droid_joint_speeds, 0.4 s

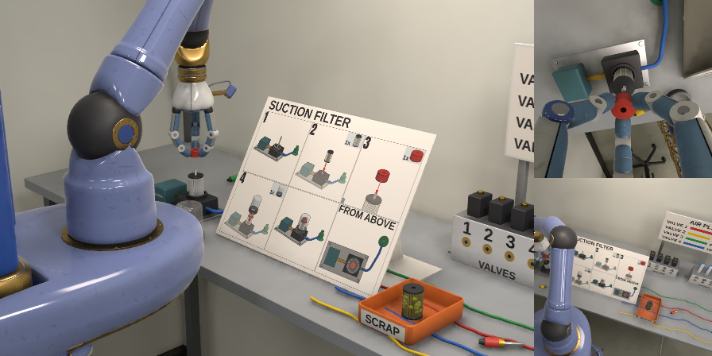R joints -4 39 45 101 -33 55 -166, 436 279 967, -1 0 -100, -67 -75 1, 19, tips 0 -18 146, 16 9 146, -15 8 146. Torso joints 576. Base. Camera -554 -1049 1448, 64 71 -31, 74 -67 -1

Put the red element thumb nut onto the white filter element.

[-0.06, 0.11, -0.09, 0.06, -0.11, -0.16, 0.08, 0.97, 0.000, 0.000, 0.000, 0.000, 0.000, 0.000, 0.000, 0.000, 0.000, 0.000, 0.000, 0.000, 0.000]
